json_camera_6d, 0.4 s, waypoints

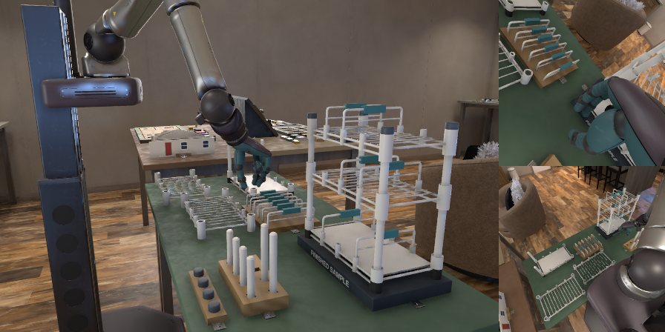R 3 43 1002, 1 97 24, 74 -17 66, 27, tips 15 26 124, 23 68 126, 6 68 125, -10 40 66, -21 40 59. Base. Camera 481, -1 -97 -23
{"arm": {"position": [0.003, 0.043, 1.002], "rotation": [-0.677, -0.166, 0.717, 0.736, -0.168, 0.656], "gripper": 0.027, "thumb": [0.015, 0.026, 0.124], "index": [0.023, 0.068, 0.126], "middle": [0.006, 0.068, 0.125], "ring": [-0.010, 0.040, 0.066], "little": [-0.021, 0.040, 0.059]}, "base": [0.000, 0.000, 0.000]}

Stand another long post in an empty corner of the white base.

{"arm": {"position": [0.028, 0.093, 0.843], "rotation": [-0.482, -0.193, 0.854, 0.876, -0.125, 0.466], "gripper": 0.028, "thumb": [0.015, 0.025, 0.124], "index": [0.023, 0.068, 0.126], "middle": [0.006, 0.068, 0.125], "ring": [-0.010, 0.040, 0.066], "little": [-0.021, 0.039, 0.060]}, "base": [0.000, 0.000, 0.000]}
